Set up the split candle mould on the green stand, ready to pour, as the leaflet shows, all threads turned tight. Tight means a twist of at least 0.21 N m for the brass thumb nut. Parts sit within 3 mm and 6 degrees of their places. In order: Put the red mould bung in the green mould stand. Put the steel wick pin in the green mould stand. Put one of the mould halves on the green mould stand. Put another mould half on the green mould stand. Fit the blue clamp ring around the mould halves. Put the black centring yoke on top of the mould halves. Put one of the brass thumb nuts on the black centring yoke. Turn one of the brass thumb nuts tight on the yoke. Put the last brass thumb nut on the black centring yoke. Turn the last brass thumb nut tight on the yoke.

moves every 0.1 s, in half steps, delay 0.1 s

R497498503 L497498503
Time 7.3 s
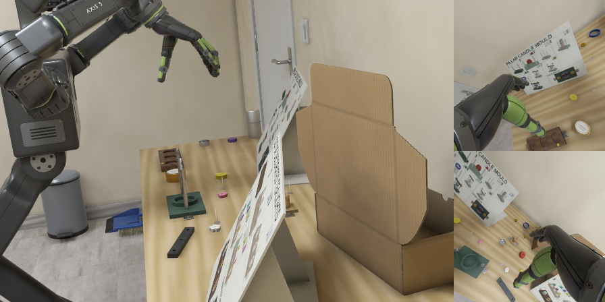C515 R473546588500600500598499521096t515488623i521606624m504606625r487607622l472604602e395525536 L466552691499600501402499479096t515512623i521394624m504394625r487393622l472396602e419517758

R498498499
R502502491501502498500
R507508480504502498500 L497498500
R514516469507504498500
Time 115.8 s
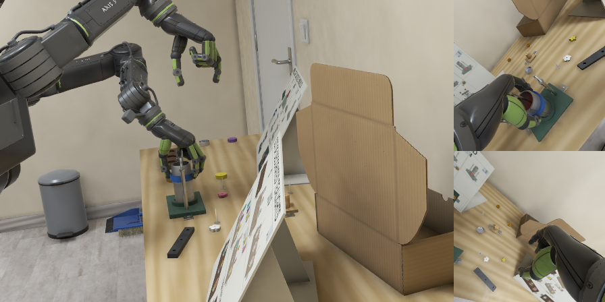C515 R480546565498600491600502508039t515510625i515583625m506544574r490541566l478539559e410527514 L460612615499600500402499521053t516489624i524421626m506421625r490457556l478459551e422546694

Lt500487499m500506499
L497498500
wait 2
Lt499488499
Lt499494500i500503500m500503500
Lt500501500i500499500m500499500
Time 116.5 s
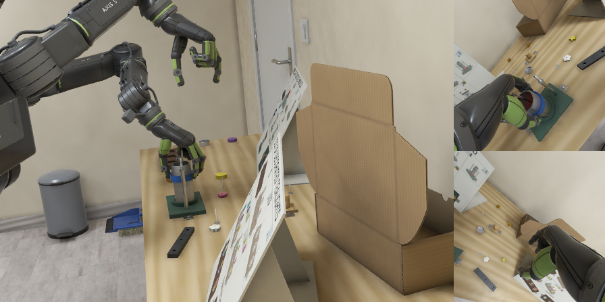C515 R480546565498600491600502508039t515510625i515583625m506544574r490541566l478539559e410527515 L460612615499600500402499521053t516489624i524421626m506421625r490457556l478459551e422546694

Lt501502500i500497500m500498500
Lt501504500i500495500m500496500
Lt500506500i500492500m500492500r500502502l500501501
Lt499504500r500503504l501503503
Lr500502507l501502505
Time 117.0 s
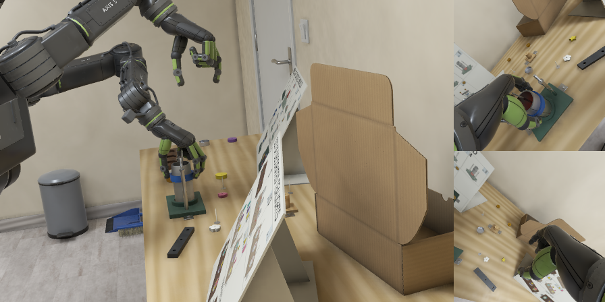C515 R480546565498600491600502508039t515510625i515583625m506544574r490541566l478539559e410527515 L460612615499600500402499521063t516493625i524415626m506416625r490457556l478459551e422546694

Lt499500500
L498486499r500500503l500500502
L498466499m501500500r500500502l500500502
L497446500r500500502
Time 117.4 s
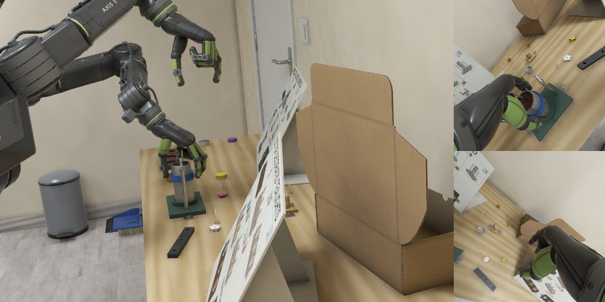C515 R481546565498600491600502508039t515510625i515583625m506544574r490541566l478539559e410527515 L460611615499600500402499521069t515495624i524411626m506411625r490459563l479461556e422545694

L497434500r500500502l500500502
L497436500r500500502l500500502
L497448500
L498466499
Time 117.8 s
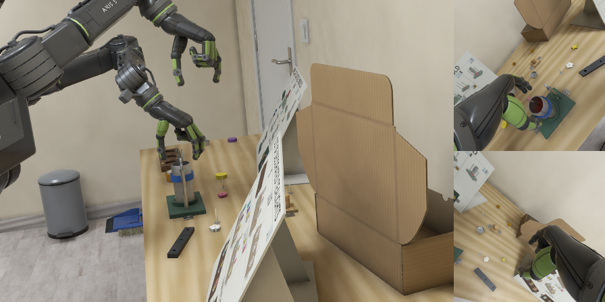C515 R480546565498600491600502508039t515510625i515583625m506544574r490541566l478539559e410527514 L460599615499600500402499521069t515495624i524411626m507411625r490460565l478461559e420540695

hold
hold
hold
hold
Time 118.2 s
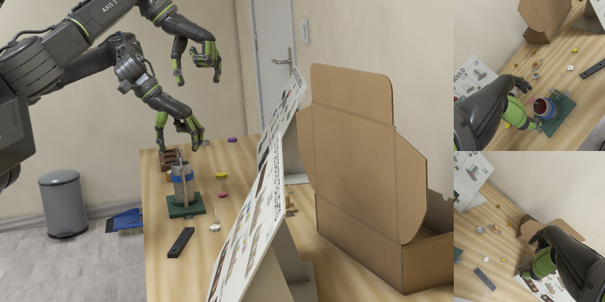C515 R480546565498600491600502508039t515510625i515583625m506544574r490541566l478539559e410527515 L460595615499600500402499521069t515495624i524411626m507411625r490460566l478461559e420538695

hold
L497498500
hold
L497498500
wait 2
L500492470t500493500i500506500m500507501e515488471
L502488440500498500500t500488500i500511500m500512501e530482441
L503496409t500489500i500511500m500512500e541488417
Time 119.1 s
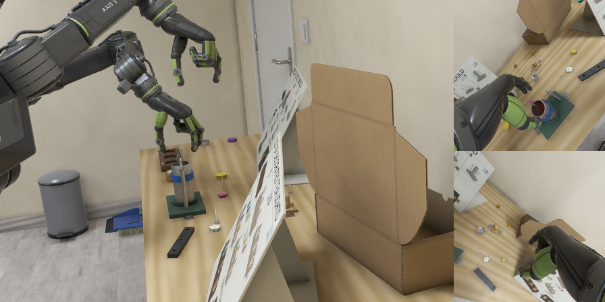C515 R480546565498600491600502508039t515510625i515583625m506544574r490541566l478539559e410527515 L460594611499600500402499521062t515492625i524415626m507415626r490460566l478461559e421537693

L506512388t500490500i500511500m500506500e546500394
L504528381t500497500i500506500m500506500e542514385
L501540384498500499500t500498500i500504500m500504500e534524383
L498550384m500501500e524530385
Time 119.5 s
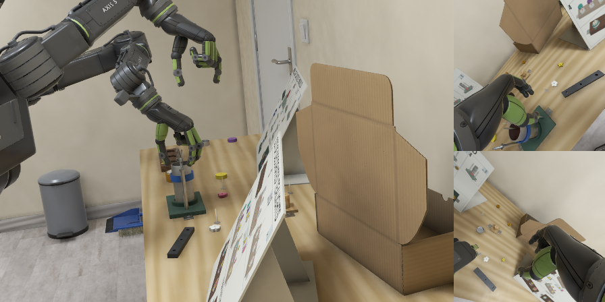C515 R481546564498600491600502508039t515510625i515583625m506544574r490541566l478539559e410527515 L462598587499600501402499520040t515482625i524427626m507426626r490460566l478461559e430536672

L497558388t500495499i500503499m500502499r500500499l501500499e514538384
L495556400t500497500i500500499m500501500r500501500l501500500
L493548414i500499500m500501500
L495534437r500500501l500500501
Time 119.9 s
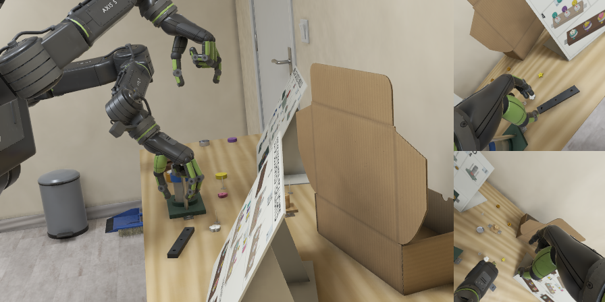C515 R480546564498600491600502508039t515510625i515583625m506544574r490541566l478539559e410527515 L462610564499600501402499520035t515478624i524429625m507428625r490460566l479461559e434544647

L496522456
L497510479
hold
hold
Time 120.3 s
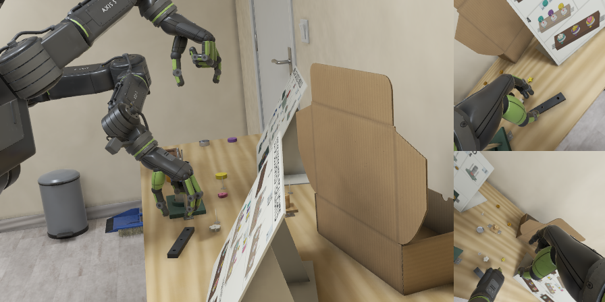C515 R480546564498600491600502508039t515510625i515583625m506544574r490541566l478539559e410527515 L461615555499600500402499520036t515478625i524427626m507428625r490460566l479461560e433549636

L499498504
hold
hold
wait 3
L499496504
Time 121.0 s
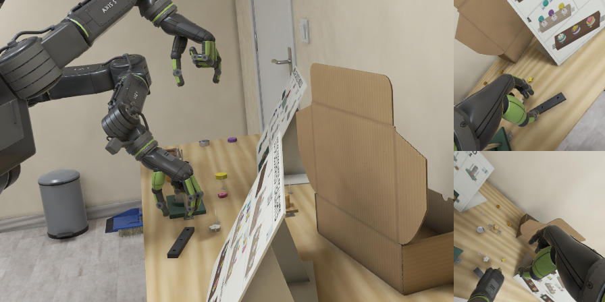C515 R480546564498600491600502508039t515510625i515583625m506544574r490541566l478539559e410527515 L461615555499600500402499520036t515478625i524427626m507428625r490460567l479461560e433549636

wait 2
L499498502
hold
L499502502
L496516502
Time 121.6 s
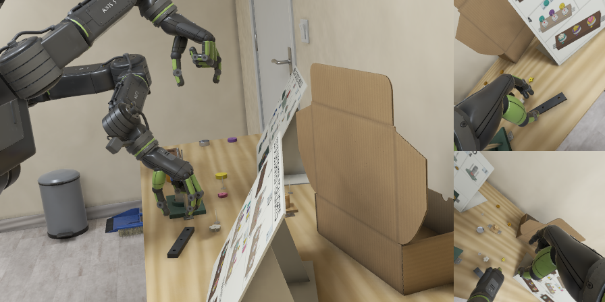C515 R480546564498600491600502508039t515510625i515583625m506544574r490541566l478539559e410527515 L462615556499600500402500520036t515478625i524427626m507428625r490460567l479461560e433549636

L496532502498498499500e500516494
L499542502e499522489
L499546502e498524490
L499540502e498526496
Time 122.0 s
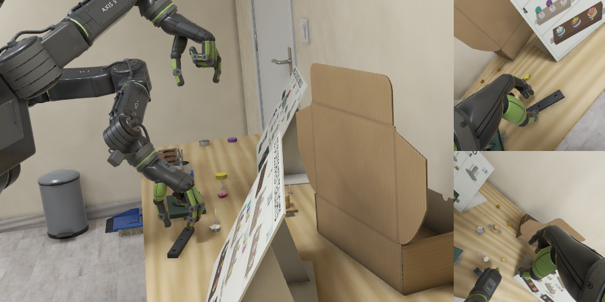C515 R480546564498600491600502508039t515510625i515583625m506544574r490541566l478539559e410527514 L461623555500600500402500519036t515478625i524427626m507428625r490460567l479461560e433552635

L499528502e498520499
L497514503
hold
hold
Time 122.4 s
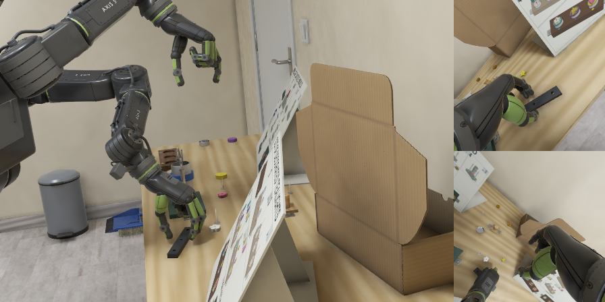C515 R480546564498600491600502508039t515510625i515583625m506544574r490541566l478539559e410527514 L461628556500600499402500519036t515478625i524427626m507428625r490460567l479461560e433556635

hold
L499498502
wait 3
L497502500501502498500
L497506500e499518502
L499506502e499526504
L500506503e499524504
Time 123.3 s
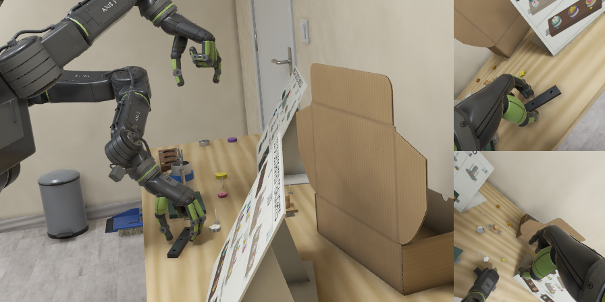C515 R480546564498600491600502508039t515510625i515583625m506544574r490541566l478539559e410527514 L461629555501600500402500520036t515478625i524427626m507428625r490460567l479461560e433558634

L499506502
L499506502
L497504500
L499498502
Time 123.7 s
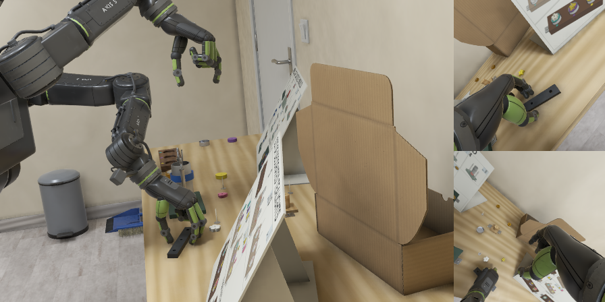C515 R480546564498600491600502508039t515510625i515583625m506544574r490541566l478539559e410527514 L461631555501600500402501520036t515479625i524427626m507428625r490460567l479461560e432561635

hold
L499498502t500501500
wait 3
Lt500498500i500503500m500503500
Lt500495500i500506500m500505500
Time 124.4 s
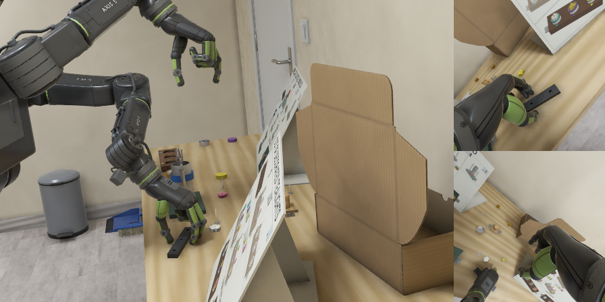C515 R480546564498600491600502508039t515510625i515583625m506544574r490541566l478539559e410527514 L461631555500600500402500520036t515479624i524427626m507428625r490460567l479461560e432561635

Lm500505500
Lt500495500i500506500m500506500
Lt500495500i500506500m500505500
Lt500495500i500506500m500506500
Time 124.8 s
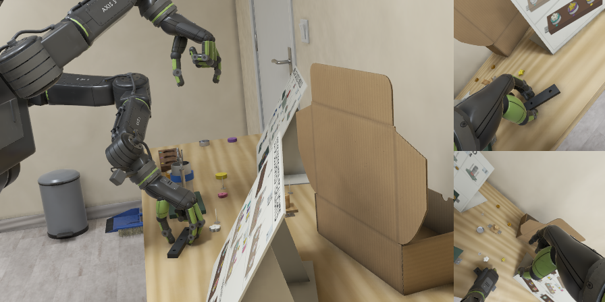C515 R480546564498600491600502508039t515510625i515583625m506544574r490541566l478539559e410527514 L461631555500600500402500520026t515474625i524434626m507434626r490460567l479461560e432561635

Lt500495500i500506500m500506500
Lt500498499i500502499m500501499
Lt501493498i499503499m499502498r500500499l500500499
Lt501488496i499505498m499504497r500500497l501500497
Lt501485496i499506498m499506498
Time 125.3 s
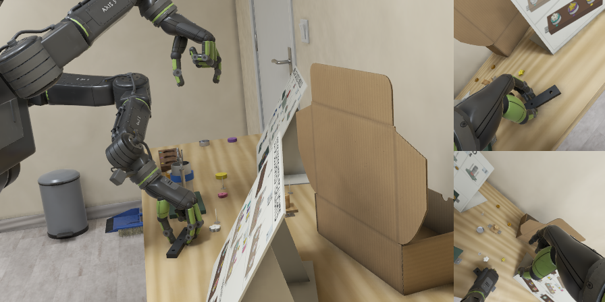C515 R480546564498600491600502508039t515510625i515583625m506544574r490541566l478539559e410527514 L461631555500600500402500520019t515472625i524438626m506438625r490460566l479461560e432561635

Lt501487497m500506498r500500497l501499497
Li499507498r500500497l501500497
Lr500500497
Lr500500497l500500498
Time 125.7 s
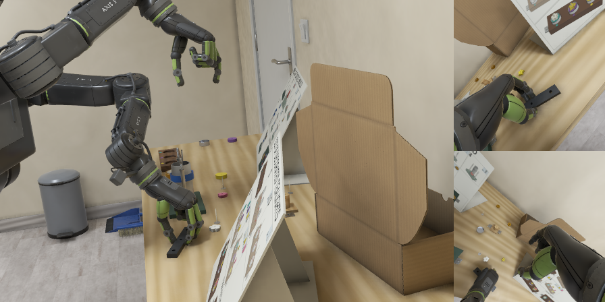C515 R480546564498600491600502508039t515510625i515583625m506544574r490541566l478539559e410527514 L461631555501600500402500520018t515471624i524438625m506438625r490460562l480461555e432561635

hold
L497484503r500499497l500500498
L497464503
L495452509500498500500t501487496r500499498l500499498
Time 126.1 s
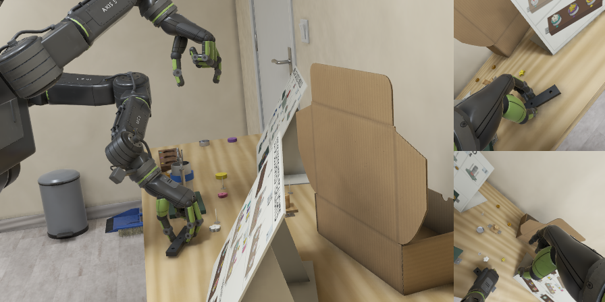C515 R480546564498600491600502508039t515510625i515583625m506544574r490541566l478539559e410527514 L461629555500600500402500520018t515471624i524438625m506438625r490460559l479461553e432560635

L490452518500494500500
L481444534500490500500r499499498
Re502504501 L475430553500488500500e507456543
L473420567499486502500r499499499l500499499e506448556
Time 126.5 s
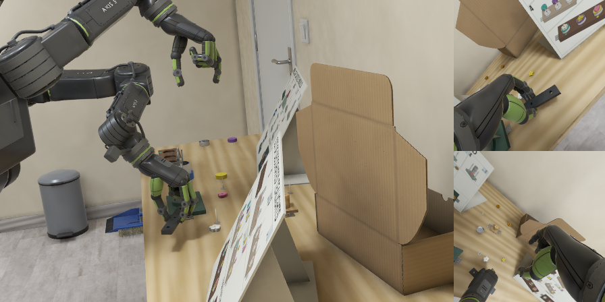C515 R480546564498600491600502508039t515510625i515583625m506544574r490541566l478539559e410527514 L458618561501600500401501515018t515471624i524438626m506438625r490459557l479460552e434555639

L472416577500486503500e503448564
L477416584502486501500e499454568
L484418587502486501500e493454574
L493426593502486501500e488458580
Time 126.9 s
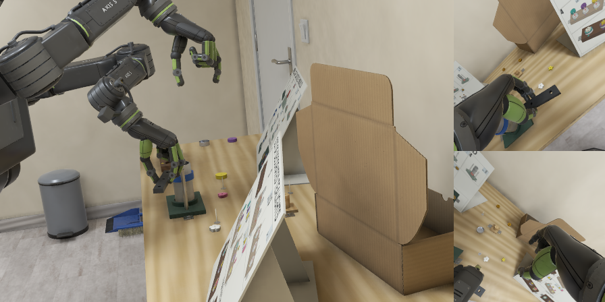C515 R480546564498600491600502508039t515510625i515583625m506544574r490541566l478539559e410527514 L453600578500600500400501504018t515471624i524438625m506438625r490458556l478459551e434544653

L500434596502486501500e483466586
L512444601502486501500e477474589
L524456606500486500500e471484594
L530474599500488500500
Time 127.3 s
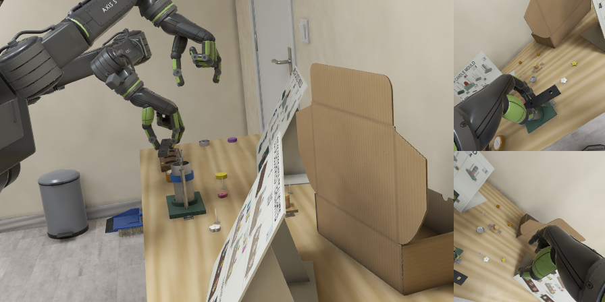C515 R480546564498600491600502508039t515510625i515583625m506544574r490541566l478539559e410527514 L455586599500600500400500494018t515471624i524438626m506438625r490458556l478459551e430536672

L534490586502490501500
L531500565502492501500
L524504542500494500500
L513504522500496500500
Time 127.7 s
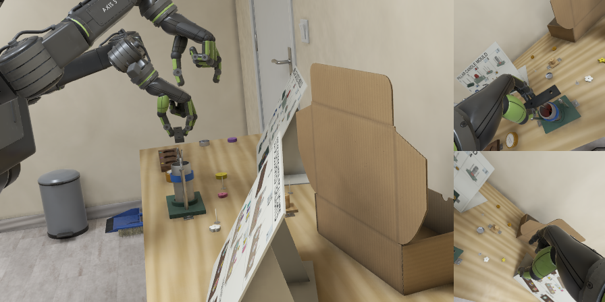C515 R481546565498600491600502508039t515510625i515583625m506544574r490541566l478539559e410527514 L462585616500600500401499487018t515471624i524438626m506438625r490458556l478459551e424537688

hold
hold
L498496499501500498500
hold
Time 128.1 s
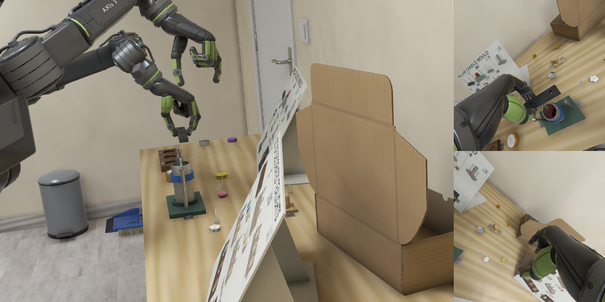C515 R480546565498600491600502508039t515510625i515583625m506544574r490541566l478539559e410527514 L463586618499600500401499486018t515471624i524438626m506438625r490458556l478459551e423538690

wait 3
L497498497
L495498496
hold
hold
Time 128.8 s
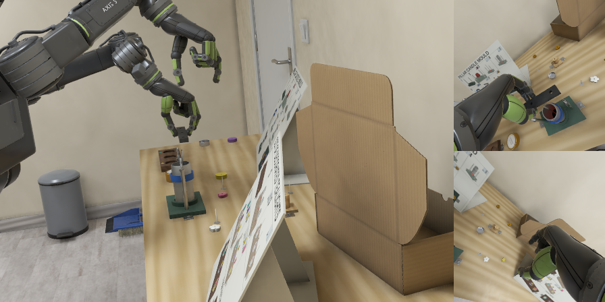C515 R480546565498600491600502508039t515510625i515583625m506544574r490541566l478539559e410527514 L463586618500600500401500486018t515471624i524438626m506438625r490458556l478459551e423538690

L493510486500498500500
L489522477
L490528481500498500500
L495526490e506506490
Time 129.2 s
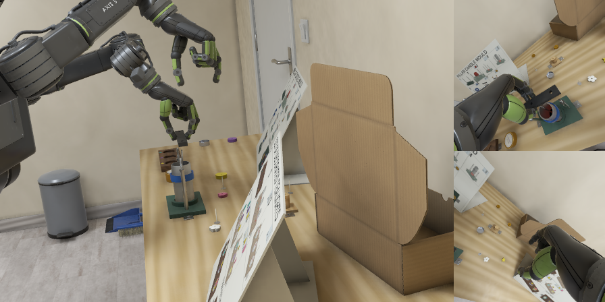C515 R480546565498600491600502508039t515510625i515583625m506544574r490541566l478539559e410527514 L462588615500600500401500485018t515471624i524438626m506438625r490458556l478459551e425539688

L497514497
L497502500
hold
hold
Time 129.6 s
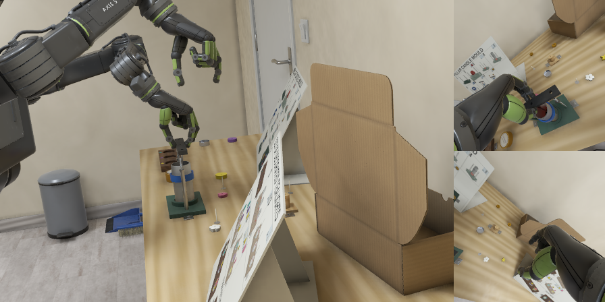C515 R480546565498600491600502508039t515510625i515583625m506544574r490541566l478539559e410527514 L462592614500600500401500484018t515471624i524438626m506438625r490458556l478459551e426540687

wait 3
L499498502
L502500504
L503502503
L500506500
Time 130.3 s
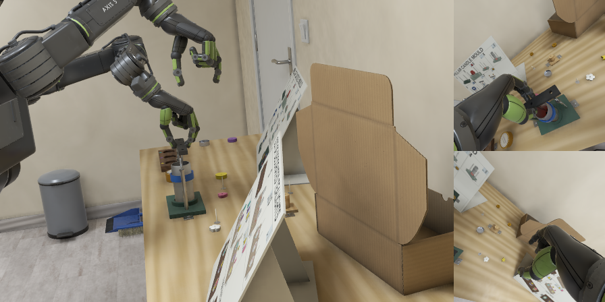C515 R480546565498600491600502508039t515510625i515583625m506544574r490541566l478539559e410527514 L462593615500600500401500484018t515471624i524438626m506438625r490458556l478459551e425540687

L497508497
L494506498501500498500
L492502501
L487500502t502488497i498508498r500499500
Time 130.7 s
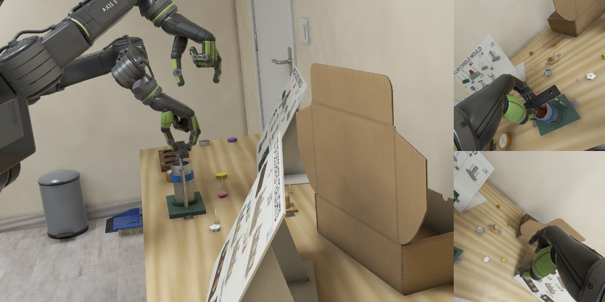C515 R481546565498600491600502508039t515510625i515583625m506544574r490541566l478539559e410527514 L462595615500600500401500484018t515471624i524438626m506438625r490458556l478459551e426541687

L487500502
L492504501
L497508500
L498508499
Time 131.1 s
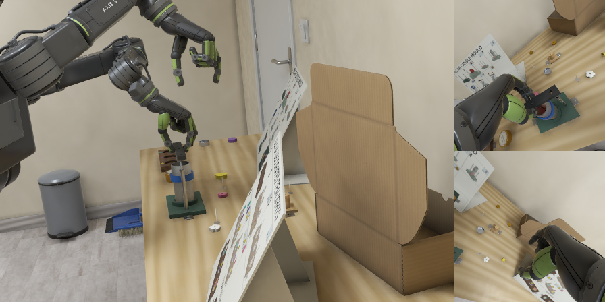C515 R480546565498600491600502508039t515510625i515583625m506544574r490541566l478539559e410527514 L460595615500600500401500484018t515471624i523439626m506438625r490457556l478459551e426541687

L498508499
L497510500
L497510500
L498508499
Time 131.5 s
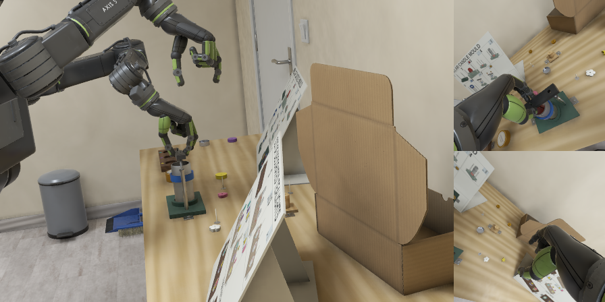C515 R480546565498600491600502508039t515510625i515583625m506544574r490541566l478539559e410527514 L460598615500600500401500484018t515471624i523439626m506438625r490457556l478459551e426543687

L498508499
L497510500
L497510500
L497510500
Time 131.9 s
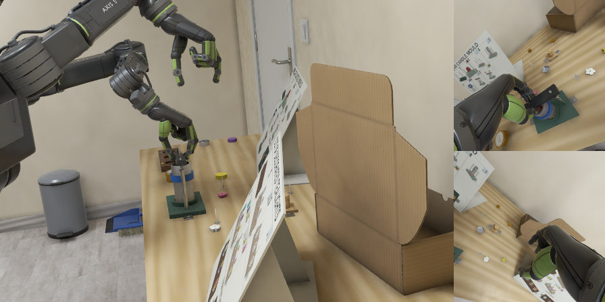C515 R480546565498600491600502508039t515510625i515583625m506544574r490541566l478539559e410527514 L460600615500600500401500484018t515471624i523439626m506439625r490457556l478459551e426544687

L498506499
L498504499
L497504500
L498498499
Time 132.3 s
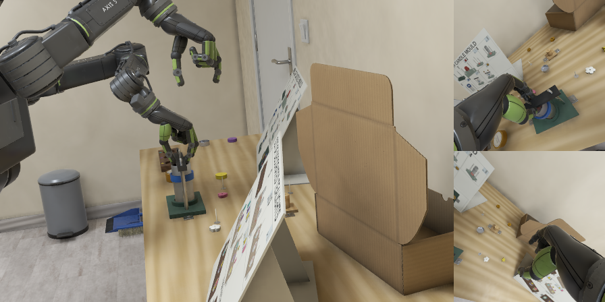C515 R480546565498600491600502508039t515510625i515583625m506544574r490541566l478539559e410527514 L460602615500600500401500484017t515471624i523439626m506439625r490457556l478459551e426545687

L498496499
hold
hold
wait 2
L499498502t501488497i499506498m500504499
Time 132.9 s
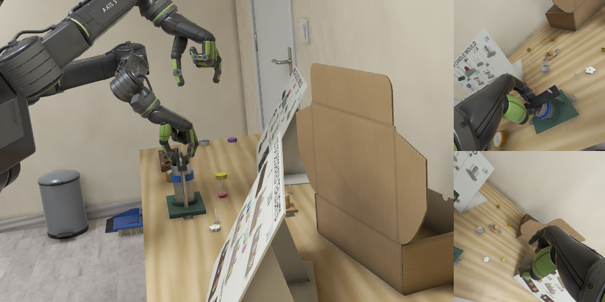C515 R480546565498600491600502508039t515510625i515583625m506544574r490541566l478539559e410527514 L460602615500600500401500484018t515471624i523439626m506439625r490457556l478459551e426545687

Lt501495499i500502499m500502499
Lt500501500i500499500m500499500
Lt500503500i500497500m500497500
Lt500504500i500495500m500495500
